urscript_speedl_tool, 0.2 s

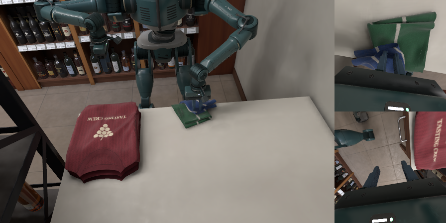R -323 678 938, -1 100 1, 4 1 -100, 60. L 90 860 811, 0 100 -1, -100 0 -4, 18. Base. Camera 1678, -4 73 68, 100 6 0

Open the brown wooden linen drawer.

speedl(in_tool([0.000, 0.000, 0.000, 0.00, 0.00, 0.00]), a=5) # right
rq_move(115) # right
speedl(in_tool([0.000, 0.000, 0.000, 0.00, 0.00, 0.00]), a=5) # left
rq_move(214) # left
set_base([0.003, 0.000, 0.00])
